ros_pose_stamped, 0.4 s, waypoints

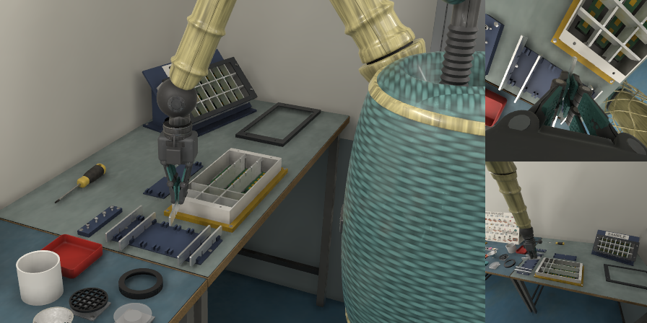R 577 -256 99, 0 0 -100, -100 -8 0, 3. Base. Camera 185 1009 790, 17 -89 -42, -98 -20 2
pose: {position: {x: 0.5772, y: -0.2563, z: 0.0994}, orientation: {x: -0.733, y: 0.680, z: -0.002, w: 0.000}}
gripper: {position: 0.0032}
base: {forward: 0.0000, left: 0.0000, turn_left: 0.000}

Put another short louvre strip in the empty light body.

pose: {position: {x: 0.5535, y: -0.3389, z: 0.0984}, orientation: {x: -0.899, y: 0.437, z: -0.003, w: -0.003}}
gripper: {position: 0.0000}
